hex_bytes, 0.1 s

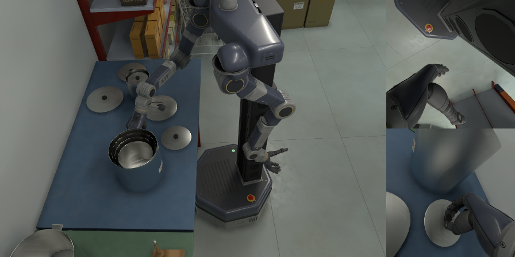R -330 1206 957, -2 100 -3, -51 -4 -86, 15, tips 15 30 125, 24 59 126, 6 60 126, -10 40 66, -21 39 59. L 359 1406 945, 96 19 21, 19 -98 4, 96, tips 15 21 118, 21 -115 119, 4 -115 120, -13 -116 117, -28 -113 96. Base. Camera 2051, -5 77 64, 100 7 0

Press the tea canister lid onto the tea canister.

7F07FA7B5800800800FFF8008187F18008008007FE7E67F980080080080C8007EF800800800800800800000800800800800800800800800800800800800800800800800800800
